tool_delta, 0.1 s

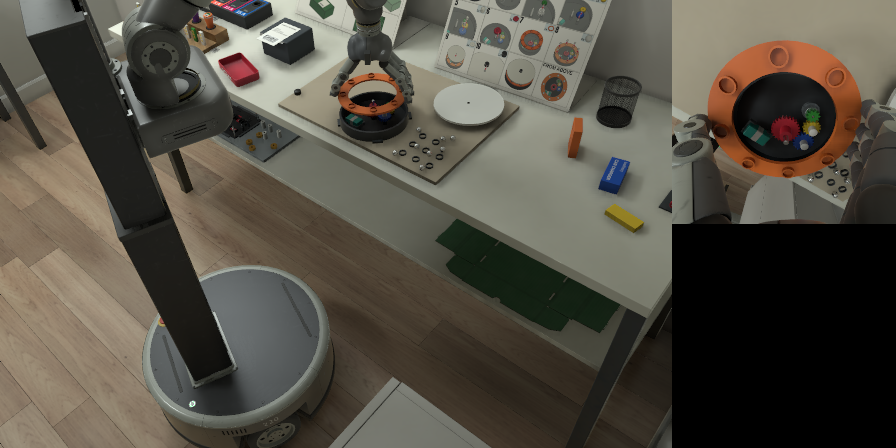R 13 923 1364, 0 100 0, 99 0 -13, 152, tips 0 -102 170, 30 98 173, 0 102 172, -30 98 173. Base. Camera 1847, -7 72 69, 100 9 0

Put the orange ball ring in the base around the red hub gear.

R475503517500500497500t500508504i500496502m500493503r500499501
